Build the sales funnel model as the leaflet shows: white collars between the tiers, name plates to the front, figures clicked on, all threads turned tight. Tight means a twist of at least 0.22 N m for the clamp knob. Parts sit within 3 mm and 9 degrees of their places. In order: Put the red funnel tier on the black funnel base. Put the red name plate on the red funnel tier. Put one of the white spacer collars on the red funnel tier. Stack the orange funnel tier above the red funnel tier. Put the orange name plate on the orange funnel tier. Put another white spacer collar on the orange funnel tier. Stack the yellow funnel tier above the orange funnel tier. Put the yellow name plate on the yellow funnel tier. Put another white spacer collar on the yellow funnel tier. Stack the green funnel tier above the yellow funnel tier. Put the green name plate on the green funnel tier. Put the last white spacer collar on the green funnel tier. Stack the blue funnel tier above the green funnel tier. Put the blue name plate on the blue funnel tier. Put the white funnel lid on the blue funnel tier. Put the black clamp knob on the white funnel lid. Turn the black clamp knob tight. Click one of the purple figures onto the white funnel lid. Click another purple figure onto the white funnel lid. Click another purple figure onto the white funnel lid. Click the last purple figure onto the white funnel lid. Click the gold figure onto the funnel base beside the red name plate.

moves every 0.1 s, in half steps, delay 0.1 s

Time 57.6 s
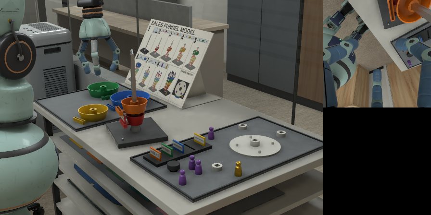C520 R454592583506599485592489462070t500457647i537521646m463522647e408473542

R544518384504446510500
R554534391504444510500
R563554408503442508500
R572570425504440507500
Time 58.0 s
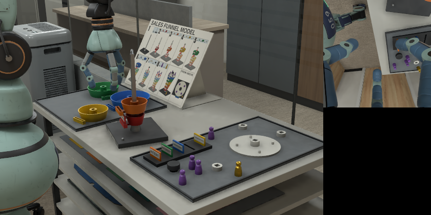C520 R465599561503600492600498502070t500457647i537521646m463522647e408473545

R576584443504444504500
R577592456506446503500
R572592467506450503500
R566586473504456501500
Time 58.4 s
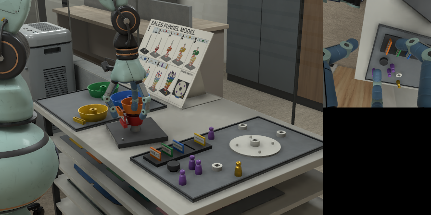C520 R481618551500600498591501541070t500457647i537521646m463522647e436480550

R552568478503466500500
R537548486503476500500
R518526493501486499500
hold
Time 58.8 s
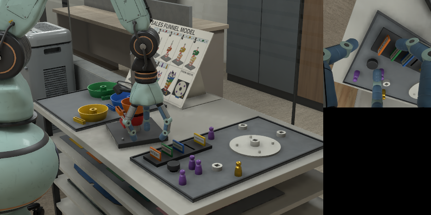C520 R489629548499600500582501558070t500457647i537521646m463522647e451488549

hold
hold
R500516497
R500534497
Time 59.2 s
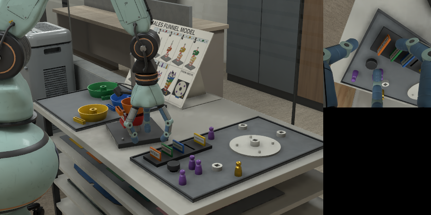C520 R489630548500600500581500558070t500457647i537521646m463522647e452488549

R499546499500502500500
R500550500500502497500
R500546500
R499534499
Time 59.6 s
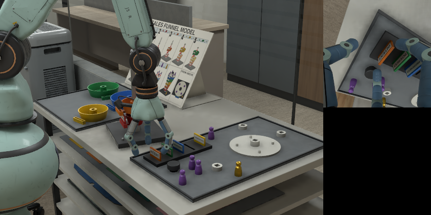C520 R489640548501600500582499557070t500457647i537521646m463522647e460495550

R500518500
R500506500
hold
hold
Ri492496501m509495500
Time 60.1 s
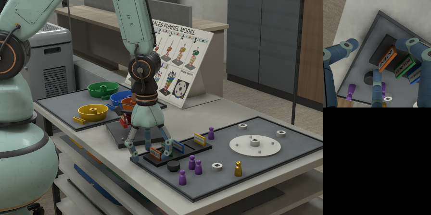C520 R489642548501600500582499557070t500457647i537521646m463522647e462497550

hold
Ri491495500m509495500
Ri492496500m507496500
Ri490495499m510495499
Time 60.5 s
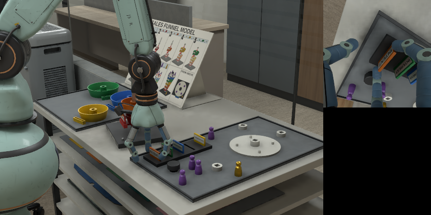C520 R489642548501600500582499557060t500457647i531517647m469517647e462497550

Rm511495498
Rm514495497
Rm515497496
Rm516498496
Rm517499496
hold
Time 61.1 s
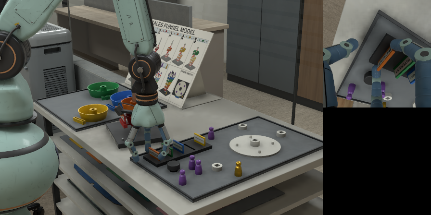C520 R489642548501600500582499557058t500457647i532515648m470516648e462497550

hold
R499484501
R497464503
R489442509499502501500
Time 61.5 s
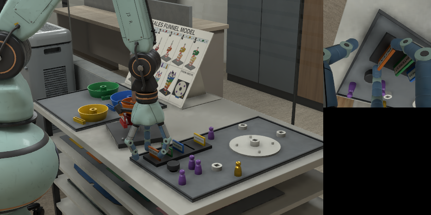C520 R489639548501600500582499557058t500457647i533514649m472516648e459494550

R476428521500504503500
R452432546500508503500
R427446568499514504500
R414454581497516506500
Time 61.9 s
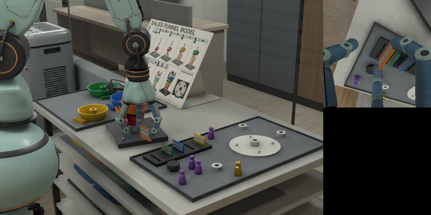C520 R479625557499600499586501552058t500457647i534514649m473516648e442483553

R413454583499516507500
R420458590499516507500
R434466598499518507500
R457480606499518507500
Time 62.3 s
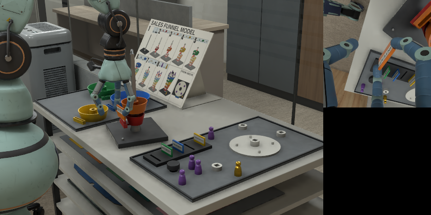C520 R462616576496600497591505541058t500457647i534514649m473516648e427478556

R478492608500516506500
R496500589500512506500
R503504565501508504500
R504504535
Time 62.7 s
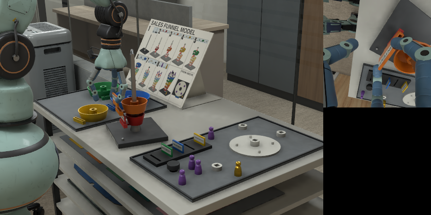C520 R459615595493600496594508532058t500457647i534514649m473516648e429480563

R503502511501502501500
hold
hold
R503512497506504497500
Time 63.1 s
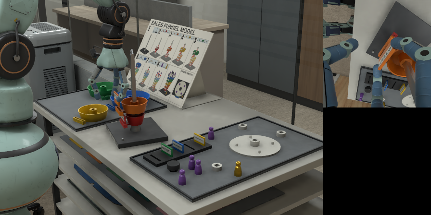C520 R460615596492600497595509531058t500457647i534514649m473516648e430481564

R506522494507506493500
R504522496506504494500
R501516499503502497500
R501512501
